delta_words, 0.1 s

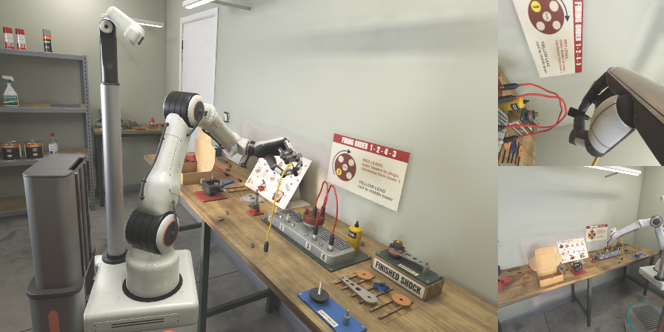R 219 356 1230, 64 48 -60, 76 -50 42, 2, tips 26 49 154, 26 81 157, 9 64 88, -15 61 79, -32 60 72. Base. Camera 681, 2 27 96, 100 -8 0

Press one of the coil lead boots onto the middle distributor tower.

R right 7 down 36 away 8 tipnear 4 tipleft 4 close 2t502516493i503484491m500500500r500500500l500500501 B500500500
